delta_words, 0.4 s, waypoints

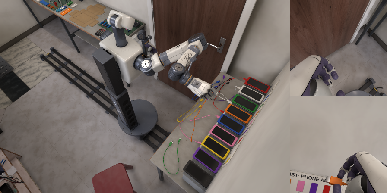R 263 808 509, 63 76 -15, 46 -52 -72, 5, tips 18 32 106, 18 59 108, 7 44 65, -10 42 57, -21 41 52. L -59 1237 1235, -6 74 -67, -76 -46 -45, 14, tips 17 -26 106, 17 -67 108, 7 -43 74, -10 -40 66, -21 -39 60. Base. Camera 2104, -9 84 54, 99 10 0

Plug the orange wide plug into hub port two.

R right 27 down 46 away 46 tipaway 3 cw 11 tipleft 2 close 3t499502499i501496498m500500500r500500501l500500501 L right 1 away 1 tipaway 0 open 1t500501501i500500500m500500500r500500500l501500499 B500500500
